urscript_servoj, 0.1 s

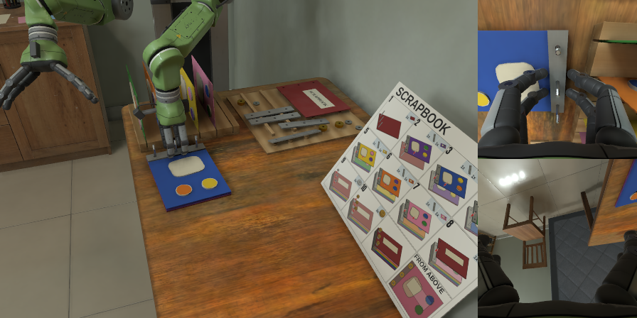R joints 23 -16 57 72 41 -90 -80, 599 -351 202, 64 0 -77, 8 100 6, 126, tips 18 -101 127, 18 101 129, -18 103 128, -18 -101 129. L joints -31 31 31 15 27 -92 72, 546 -80 31, 0 1 -100, -97 -23 0, 30, tips 18 23 146, 18 -23 147, -18 -23 147, -18 23 147. Torso joints 742. Base. Camera 1463 -29 654, -80 11 -59, 13 99 0
servoj([0.4036, -0.2835, 0.9951, 1.2526, 0.7242, -1.5645, -1.3964]) # right
rq_move(0) # right
set_thumb([0.018, -0.101, 0.127]) # right
set_index([0.018, 0.101, 0.129]) # right
set_middle([-0.018, 0.103, 0.128]) # right
set_ring([-0.018, -0.101, 0.129]) # right
servoj([-0.5399, 0.5391, 0.5409, 0.2687, 0.4751, -1.6129, 1.2514]) # left
rq_move(195) # left
set_thumb([0.018, 0.023, 0.146]) # left
set_index([0.018, -0.023, 0.147]) # left
set_middle([-0.018, -0.023, 0.147]) # left
set_ring([-0.018, 0.023, 0.147]) # left
set_torso([0.742])
set_base([0.000, 0.000, 0.0000])

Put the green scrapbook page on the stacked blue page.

servoj([0.4038, -0.2846, 0.9955, 1.2536, 0.7244, -1.5647, -1.3963]) # right
set_index([0.018, 0.103, 0.128]) # right
set_ring([-0.018, -0.102, 0.128]) # right
servoj([-0.5414, 0.4775, 0.6764, 0.2691, 0.5168, -1.7123, 1.2858]) # left
rq_move(206) # left
set_thumb([0.018, 0.018, 0.146]) # left
set_index([0.018, -0.017, 0.147]) # left
set_middle([-0.018, -0.018, 0.147]) # left
set_ring([-0.018, 0.018, 0.147]) # left
set_base([0.000, 0.000, -0.0002])
